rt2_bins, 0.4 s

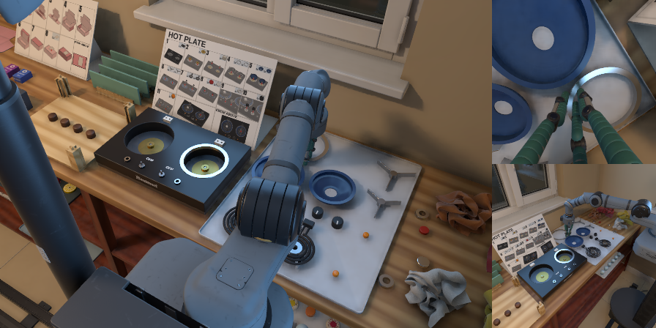R 741 135 23, 10 3 -99, 0 100 3, 21. Base. Camera -227 -198 982, 62 35 -70, 50 -87 1

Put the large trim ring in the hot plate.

0 118 128 159 127 129 133 234 128 128 128
